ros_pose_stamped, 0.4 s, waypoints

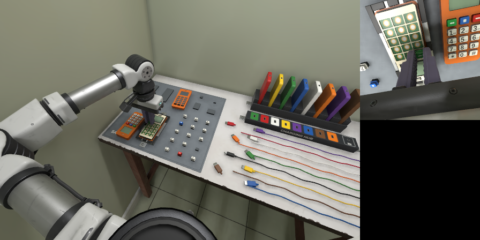R 700 -14 36, 0 0 -100, 60 80 0, 11. Base. Camera 247 -20 513, 66 -17 -74, -25 -97 0
pose: {position: {x: 0.7001, y: -0.0135, z: 0.0364}, orientation: {x: -0.315, y: -0.949, z: -0.001, w: 0.001}}
gripper: {position: 0.0115}
base: {forward: 0.0000, left: 0.0000, turn_left: 0.000}

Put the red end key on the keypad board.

pose: {position: {x: 0.7001, y: -0.0136, z: 0.0367}, orientation: {x: -0.319, y: -0.948, z: -0.001, w: 0.002}}
gripper: {position: 0.0225}
base: {forward: 0.0001, left: -0.0001, turn_left: 0.000}
